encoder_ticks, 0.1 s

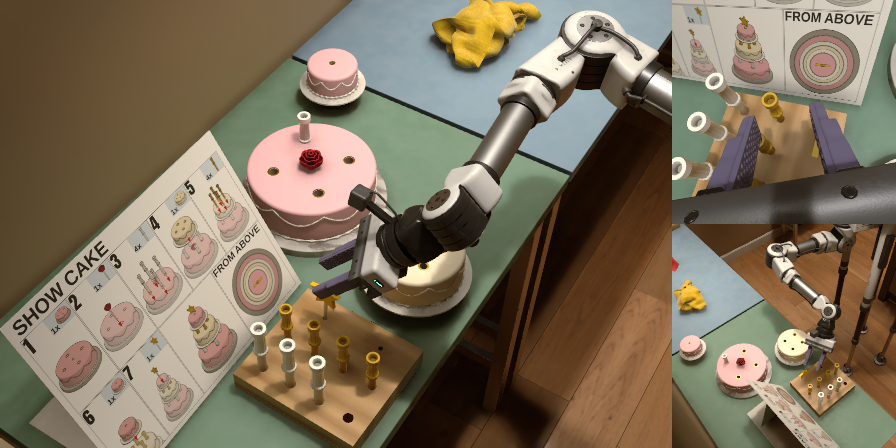R joints -8 98 -94 109 -131 70 80, 576 543 173, 51 54 -67, 73 -68 0, 42. Torso joints 611. Base. Camera -121 974 1199, 56 -36 -75, -55 -84 -1
1957,3163,976,3284,553,2846,2961,42,611,0,0,2048

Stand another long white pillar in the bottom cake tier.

1907,3161,973,3293,557,2806,2934,42,613,0,0,2048
